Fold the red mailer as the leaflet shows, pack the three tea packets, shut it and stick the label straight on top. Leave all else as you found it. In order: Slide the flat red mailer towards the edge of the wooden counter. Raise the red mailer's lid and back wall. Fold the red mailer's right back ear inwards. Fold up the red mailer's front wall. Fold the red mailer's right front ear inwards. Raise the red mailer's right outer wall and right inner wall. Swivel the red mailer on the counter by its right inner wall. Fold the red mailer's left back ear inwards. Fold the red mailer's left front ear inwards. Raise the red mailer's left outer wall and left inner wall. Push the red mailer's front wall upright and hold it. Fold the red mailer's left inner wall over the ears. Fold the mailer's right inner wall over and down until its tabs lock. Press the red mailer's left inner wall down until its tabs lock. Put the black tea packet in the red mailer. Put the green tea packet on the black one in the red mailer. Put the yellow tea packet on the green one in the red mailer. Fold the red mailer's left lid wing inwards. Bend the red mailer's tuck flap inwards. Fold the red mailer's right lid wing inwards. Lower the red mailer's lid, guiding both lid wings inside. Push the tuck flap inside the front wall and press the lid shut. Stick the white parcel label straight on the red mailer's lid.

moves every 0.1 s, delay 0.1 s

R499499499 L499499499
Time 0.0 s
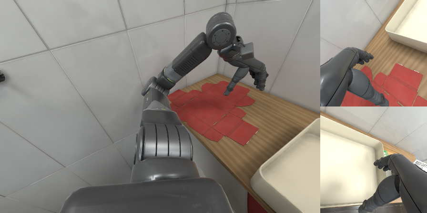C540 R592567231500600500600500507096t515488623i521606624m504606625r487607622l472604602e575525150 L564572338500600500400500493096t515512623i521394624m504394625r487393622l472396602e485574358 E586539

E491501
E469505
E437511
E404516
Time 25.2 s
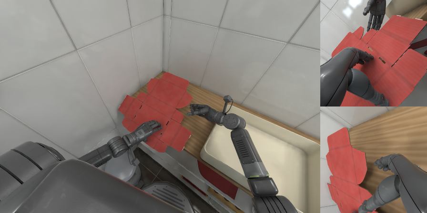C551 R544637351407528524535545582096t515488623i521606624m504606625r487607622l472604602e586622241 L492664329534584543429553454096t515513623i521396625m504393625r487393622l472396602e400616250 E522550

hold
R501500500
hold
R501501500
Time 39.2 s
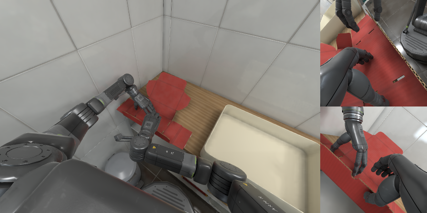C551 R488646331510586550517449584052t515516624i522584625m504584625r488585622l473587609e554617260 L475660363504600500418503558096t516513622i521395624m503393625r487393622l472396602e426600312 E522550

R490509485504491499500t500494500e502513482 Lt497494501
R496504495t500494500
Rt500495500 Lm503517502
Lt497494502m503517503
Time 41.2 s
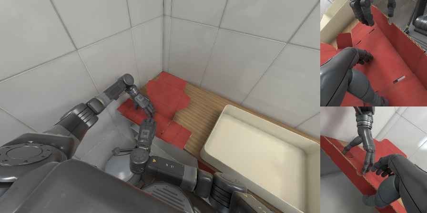C551 R484648328507584553510446584059t515509624i522584625m504584625r488585622l473587609e554621254 L476660363504600500418503557096t515512622i521395624m504394625r487393622l472396602e426600312 E522550

hold
hold
Lt497494501
R501499498
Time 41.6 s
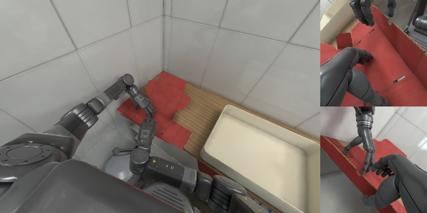C551 R484648328507584554509446584059t515509624i522584625m504584625r488585622l473587609e554622253 L476660363504600500418503557096t515512622i521395624m504394625r487393622l472396602e426601312 E522550

R498495480
R497491460499501502500e501514476
R505492453497501506500e507519464
R518496456494502510500e518517463
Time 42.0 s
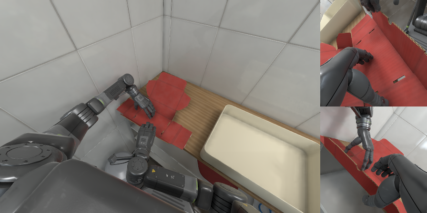C551 R484646314504585552512448585059t515509624i522584625m504584625r488585622l473587609e555627245 L476660363504600500418503557096t515512622i521395624m504394625r487393622l472396602e426600312 E522550

R530500459490504515500e530514464
R536504463488504517500e537509465 Lt497495501
R535509470489504516500e538505467 Lm502513502
R530514478491503514500e534501472 Lm502510502
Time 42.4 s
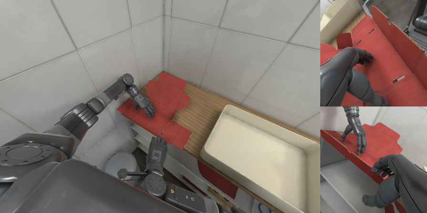C551 R495647299488591541525463590059t515509624i522584625m504584625r488585622l473587609e566631233 L475660363504600500418503557096t515511622i521395624m504399625r487393622l472396602e426600313 E522550

R519521492494502509500 Lt498495501m502508502
R513524506 Lm502505502
R516514517499499501500 Lm501504503
R523500525500498500500e521491511 Lm501503503
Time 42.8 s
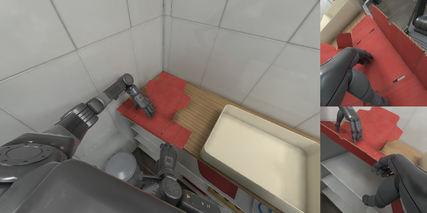C551 R503655296479591535530472591059t515509624i522584625m504584625r488585622l473587609e576631225 L475660363504600500418503557096t515511622i521395624m505400625r487393622l472396602e426600313 E522550

R522492530500497500500e520489518 Lm501502503
R516492533500496500500m500501500e515489521 Lm501501502
R506494536500495500500i499501500 Lm501499502
R496496536500495500500m500501500 Lt499496501m501498502
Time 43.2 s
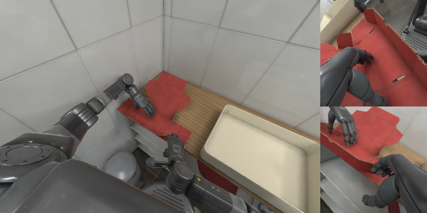C551 R510652310477591534525472593059t515509624i521583626m504584625r488585622l473587609e584626233 L475659364504600500418504557096t515510623i521395624m505400626r487393622l472396602e426600313 E522550

R486498534499495500500 Lm500497502
R478501529499494500500i500502500 Lt499497501m500496501
R471505520500494500500e480497521 Lm500495501
R470508511501495500500i501502500e480499515 Lm500494500
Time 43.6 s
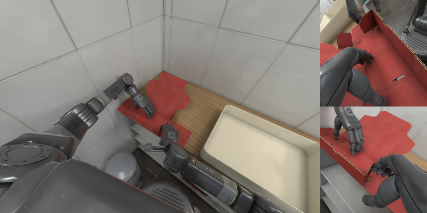C551 R501653322475592531517473595060t515509624i520584625m504585625r488585622l473587609e578624243 L475659363504600500418503558096t515509623i521395624m505399626r487393622l472396602e426600312 E522550

R481506505500497500500 Lt500498500m500493500
R496502501 Lm500493500
R514496498500502500500 Lm500492500
R527493495500504500500 Lm500492500
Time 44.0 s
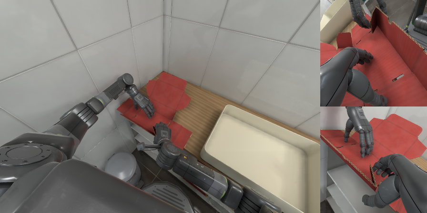C551 R498653322474592531516472595061t515509624i521586625m504585625r488585622l473587609e576624244 L475659364503600500418503558096t515508623i521395624m505397626r487393622l472396602e426600312 E522550

R531493489500505501500 Lm499491500
R528496482500505501500i500499500e520501482 Lt501499500
R522499475500505500500e516502480 Lm499490499
R516500473500505500500 Lm499489499
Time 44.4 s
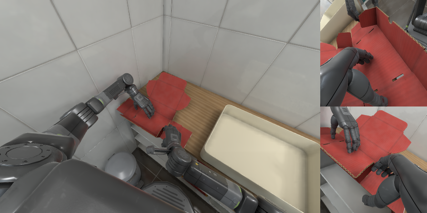C551 R509651315476591533523472593060t515509624i521585625m504585625r488585622l473587609e584624237 L475659364503600500418503558096t514508623i521395624m504397626r487393622l472396602e426600313 E522550

R509501482 Lm499488499
R504501494
R501500501 Lt502499501
Lm500496500
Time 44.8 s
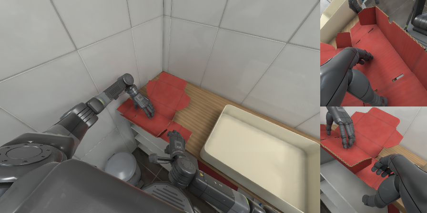C551 R512652310477591534525472593060t515509624i521585625m504585625r488585622l473587609e586625233 L475660364502600500419502558096t515509622i521395624m504388625r487393622l472396602e426600313 E522550

Lm500499500
Lm499500500
Lm499502501
Lt502497500m500504501
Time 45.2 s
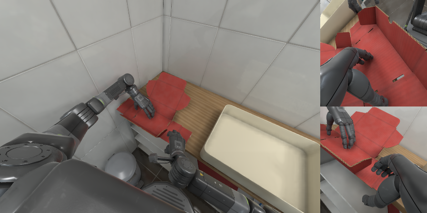C551 R511652310477591534525472593060t515509624i521585625m504585625r488585622l473587609e586625233 L475660363502600501419501558096t515510623i521395624m504387624r487393622l472396602e426600313 E522550

Lm500505502
Lm500506502
Lt503497501m500508503
Lm500509503
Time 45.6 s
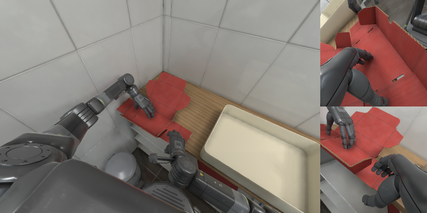C551 R511652310477591534525472593060t515509624i521585625m504585625r488585622l473587609e586625233 L475660363502600501419501558096t515510622i521394624m504387624r487393622l472396602e426600313 E522550

Lm500510503
Lm500511503
Lm500511503
Lm500512503
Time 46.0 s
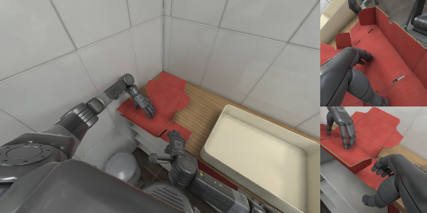C551 R511652310477591534525472593060t515509624i521585625m504585625r488585622l473587609e585625233 L475660363503600500419502558096t515511622i521394624m504388624r487393622l472396602e426600313 E522550

Lm500513503
Lm500514503
Lt502496501m500515503
Lm500516503
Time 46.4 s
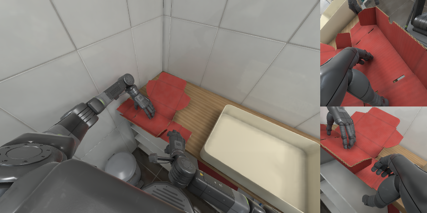C551 R511652310477591534525472593060t515509624i521585625m504585625r488585622l473587609e585625233 L475660363503600500419502558096t515512622i521394624m504389624r487393622l472396602e426600313 E522550

Lm500517503
hold
Lm500518502
Lm500519502
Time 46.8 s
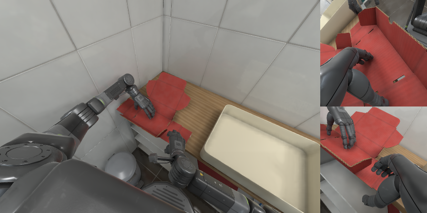C551 R511652310477591534525472593060t515509624i521585625m504585625r488585622l473587609e585625233 L475660363503600500419502559096t515512622i521394624m504389624r487393622l472396602e426600313 E522550

Lm500520502
Lm500519503
hold
hold
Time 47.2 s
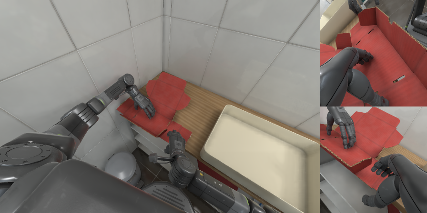C551 R511652310477591534525472593060t515509624i521585625m504585625r488585622l473587609e585625233 L475660363503600500419503559096t515512622i521394624m504394625r487393622l472396602e426600313 E522550

hold
hold
Lt501495501m501515503
hold
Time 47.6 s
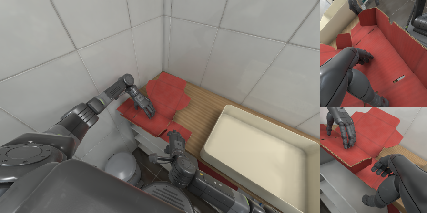C551 R511652310477591534525472593060t515509624i521585625m504585625r488585622l473587609e585625233 L475660363504600500419503559096t516512622i521394624m504395625r487393622l472396602e426600313 E522550

hold
hold
Lm500514503
hold
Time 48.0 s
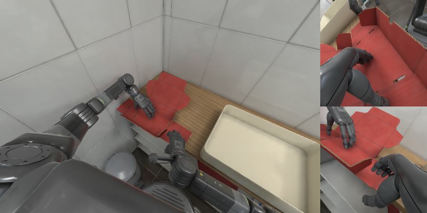C551 R511652310477591534525472593060t515509624i521585625m504585625r488585622l473587609e585625233 L475660363504600500419503558096t516512622i521394624m504395625r487393622l472396602e426600313 E522550

hold
hold
Re491507488
R500500501e482513476 Lm501513502
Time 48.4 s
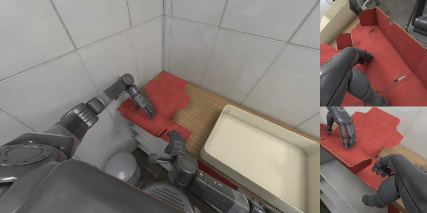C551 R512652310477591534525472593060t515509624i521585625m504585625r488585622l473587609e585625233 L475660363504600500419503558096t515512622i521394624m504395626r487393622l472396602e426600313 E522550

Re477515472
Re475514472
Re473512472
Re471509473 Lm500512502
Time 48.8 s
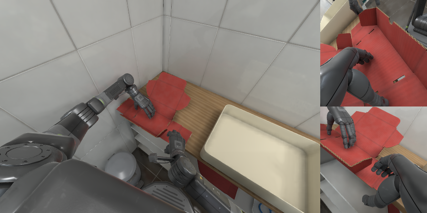C551 R511651310477591534525472593060t515509624i521585625m504585625r488585622l473587609e574632219 L475659363504600500419503558096t516512622i521394624m504395626r487393622l472396602e426600313 E522550

Re478506480
R501501501 Lt500495501
hold
Lm501511502
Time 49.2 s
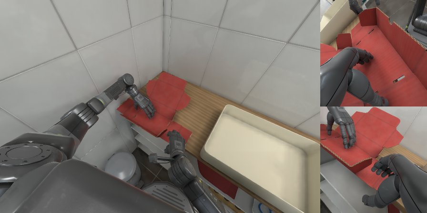C551 R511652310477591534525472593060t515509624i521585625m504585625r488585622l473587609e569634214 L475660363504600500419503558096t515512622i521394624m504395625r487393622l472396602e426600313 E522550

hold
hold
R514494489500500498500
R526489479501498497500 Lm501511502
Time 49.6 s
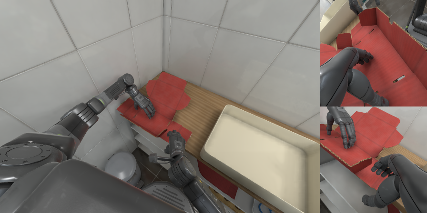C551 R512651310477591534525472593060t515509624i521585625m504585625r488585622l473587609e569634214 L475660363504600500419503558096t515512622i521394624m504394625r487393622l472396602e426600313 E522550

R525490480502491493500
R515495488502485490500 Lm501511502
R507499495502481487500
R504500497502479485500 Lm501510502
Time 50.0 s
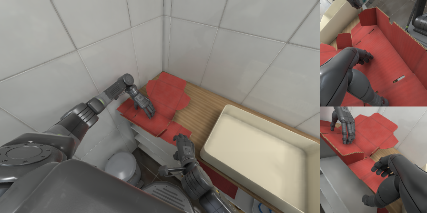C551 R520648302483593534508467594060t515509624i521585625m504585625r488585622l473587609e581631209 L475660363504600500419503558096t515512622i521394624m504394625r487393622l472396602e426600313 E522550

R503500498502478483500e533484520
R503501498501478483500
R503502499501479484500
R504505499503480485500
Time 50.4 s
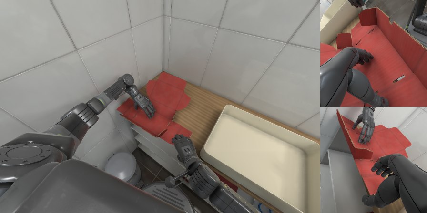C551 R522649300497594533465468588060t515509624i521585625m504585625r488585622l473587609e596623219 L475660363504600500419503558096t515512622i521394624m504394625r487393622l472396602e426600313 E522550

R506511502507482490500
R509518506511483495500 Lm500509502
R513526511515484501500
R513529514516485505500
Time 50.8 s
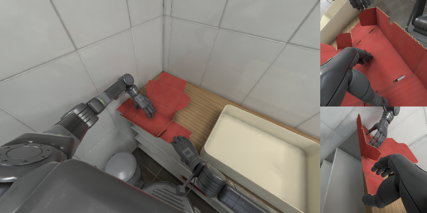C551 R526656303496588547442460571060t515509624i521585625m504585625r488585622l473587609e605618217 L475660363504600500419503558096t515511622i521394624m504394625r487393622l472396602e426600313 E522550

R504521518512489506500
R493507521507494505500 Lm500509503
R488494520503497505500
R491486516500498504500
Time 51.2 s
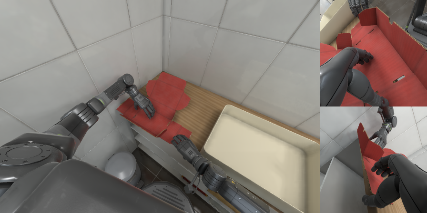C551 R525660310485581556438448558060t515509624i521585625m504585625r488585622l473587609e604619216 L475660363504600500419503558096t515511622i521394624m504394625r487393622l472396602e426600313 E522550

R491481513499497505500 Lt501496501
R489477513498496505500 Lm501509502
R486475517496495504500t499502500
R483475522495494503500 Lm501508502
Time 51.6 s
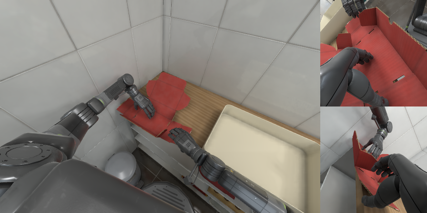C551 R519651316476581553438445556062t516507624i521585625m504585625r488585622l473587609e606614229 L475660363504600500419503558096t515511622i521394624m504394625r487393622l472396602e426600313 E522550

R481476528495493502500t498503500
R480478531494493501500
R478480532494493501500t499503500
R477482532494493501500
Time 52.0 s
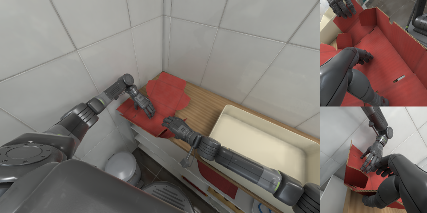C551 R511642327469584544434448554061t515508624i521585625m504585625r488585622l473587609e606602251 L475660363504600500419503558096t516511622i521394624m504394625r487393622l472396602e426600313 E522550

R477484532497493502500 Lm500507502
R476485532500492505500
R475490529504493511500t500503500
R475493527508494515500t500504500
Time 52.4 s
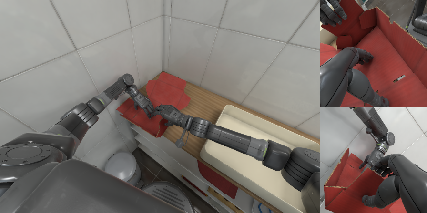C551 R500636340458582539433443547062t515507624i521585625m504585625r488585622l473587609e599592266 L475660363504600500419503558096t516511622i521394624m504394625r487393622l472396602e426600312 E522550

R484498516505496511500
R495497506500498504500
R509490496493499494500t500508501 Lt500496501
R520482489488500486500 Lm500507502
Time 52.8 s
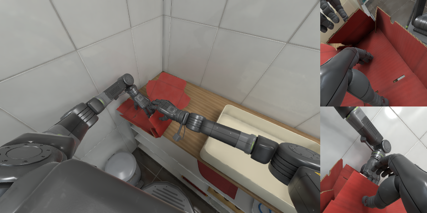C551 R497633343452579537435439544060t514510624i521585625m504585625r488585622l473587609e596589270 L475660363503600500419503558096t516511622i521394624m504394625r487393622l472396602e426600312 E522550

R528480485485501482500
R530481483485500481500
R528481485485500482500t500501499
R523480488486500483500t500499499
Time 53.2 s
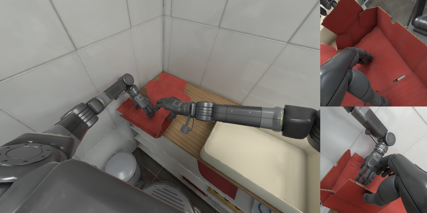C551 R508626337471593522424463553056t515513625i521585625m504585625r488585622l473587609e601562277 L475660363503600500419503558096t516511622i521394624m504394625r487393622l472396602e426600312 E522550

R518484493490501487500t500497499
R511492498495501493500t500496500 Lt499496501
R504499499
R501500500499500499500 Lm500507502
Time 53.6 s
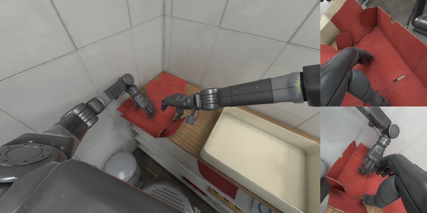C551 R514621334485598512420481557059t515511624i521585625m504585625r488585622l473587609e591530280 L475660363503600500419503558096t515511622i521394624m504394625r487393622l472396602e426600312 E522550

R501500500
hold
hold
hold
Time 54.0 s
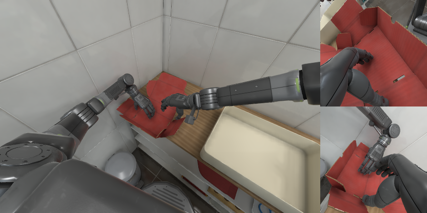C551 R514621334485598511420481557060t515509624i521585625m504585625r488585622l473587609e589529280 L475660363503600500419503558096t515511623i521394624m504394625r487393622l472396602e426600312 E522550

hold
hold
hold
hold
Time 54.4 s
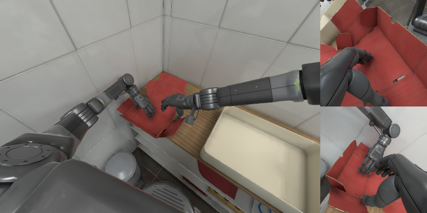C551 R514621333485598511420482557060t515509624i521585625m504585625r488585622l473587609e589529280 L475660363503600500419503558096t515511623i521394624m504394625r487393622l472396602e426600312 E522550

hold
hold
hold
Lm499506502
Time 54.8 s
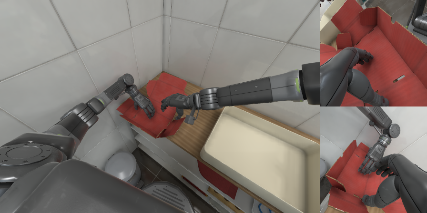C551 R514621333485598511420482557060t515509624i521585625m504585625r488585622l473587609e589529280 L475660363503600500419503558096t515511623i521394624m504394625r487393622l472396602e426600312 E522550

hold
hold
hold
Lm500506502
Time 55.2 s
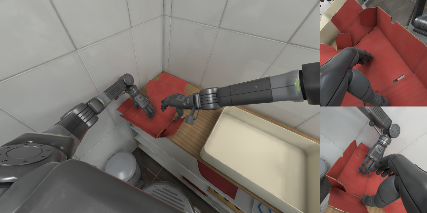C551 R514621333485598511420482557060t515509624i521585625m504585625r488585622l473587609e589529280 L475660363503600500419503558096t515511623i521394624m504394625r487393622l472396602e426600312 E522550

hold
hold
hold
hold
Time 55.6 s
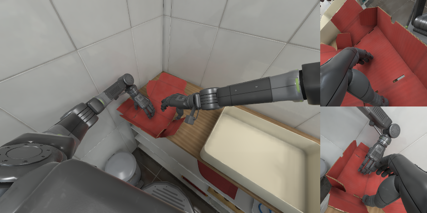C551 R514621333485598511420482557060t515509624i521585625m504585625r488585622l473587609e589529280 L475660363503600500419503558096t515511623i521394624m504394625r487393622l472396602e426600312 E522550

hold
Re504505499
hold
Re512513498
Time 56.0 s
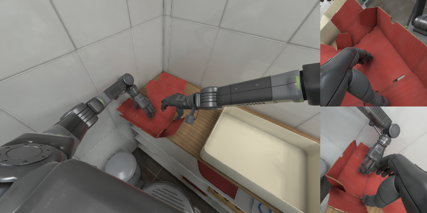C551 R514621333485598511420482557060t515509624i521585625m504585625r488585622l473587609e590530280 L475659363503600500419503558096t515511623i521394624m504394625r487393622l472396602e426600312 E522550

Re519524497
Re524534495
Re525541493
Re523545491
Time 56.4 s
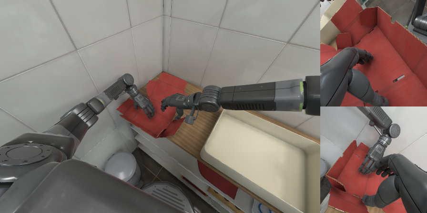C551 R514621333485598511420482557060t515509624i521585625m504585625r488585622l473587609e599543278 L475660363503600500419503558096t515510623i521394624m504393625r487393622l472396602e426600312 E522550

Re517547491
Re512547491
Re508546490 Lt500496501
Re504547489
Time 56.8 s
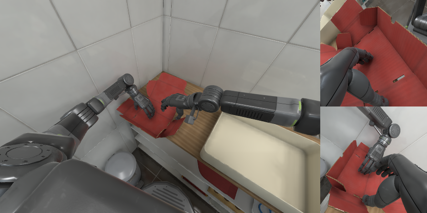C551 R514621333485598511420482557060t515509624i521585625m504585625r488585622l473587609e604558275 L475660363503600500419503558096t515511623i521394624m504394625r487393622l472396602e426600312 E522550

Re500549488
Re495546489
Re491545489
Re486544489
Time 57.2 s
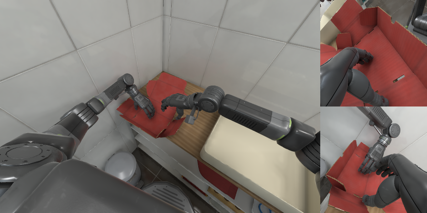C551 R514621334485598511420482557060t515509624i521585625m504585625r488585622l473587609e604577270 L475660363503600500419503558096t515511623i521394624m504394625r487393622l472396602e426600312 E522550

Re482543488
Re478541488
Re474541488
Re470538488
